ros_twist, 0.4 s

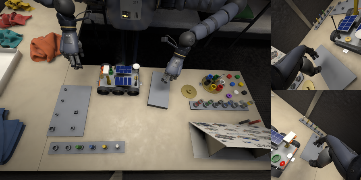R 469 -239 242, 0 2 -100, 100 0 0, 59, tips 15 9 124, 24 84 126, 6 84 125, -10 41 64, -22 40 58. L 479 209 134, 0 -1 -100, -91 42 0, 32, tips 15 -23 124, 24 -70 125, 6 -70 125, -10 -40 66, -21 -39 60. Base. Camera 883 -7 744, -46 6 -89, 1 100 6

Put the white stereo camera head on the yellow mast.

right_twist: {linear: {x: -0.021, y: -0.132, z: -0.004}, angular: {x: 0.00, y: 0.00, z: 0.00}}
right_gripper: {position: 0.059}
right_thumb: {thumb_x: 0.000, thumb_y: 0.000, thumb_z: 0.000}
right_index: {index_x: 0.000, index_y: 0.000, index_z: 0.000}
right_middle: {middle_x: 0.000, middle_y: 0.000, middle_z: 0.000}
right_ring: {ring_x: 0.000, ring_y: -0.003, ring_z: 0.003}
right_little: {little_x: 0.002, little_y: -0.001, little_z: 0.003}
left_twist: {linear: {x: 0.000, y: 0.000, z: 0.000}, angular: {x: 0.00, y: 0.00, z: 0.00}}
left_gripper: {position: 0.032}
left_thumb: {thumb_x: 0.000, thumb_y: 0.000, thumb_z: 0.000}
left_index: {index_x: 0.000, index_y: 0.000, index_z: 0.000}
left_middle: {middle_x: 0.000, middle_y: 0.000, middle_z: 0.000}
left_ring: {ring_x: 0.000, ring_y: 0.000, ring_z: 0.000}
left_little: {little_x: 0.000, little_y: 0.000, little_z: 0.000}
cmd_vel: {linear: {x: 0.000, y: 0.000}, angular: {z: 0.000}}
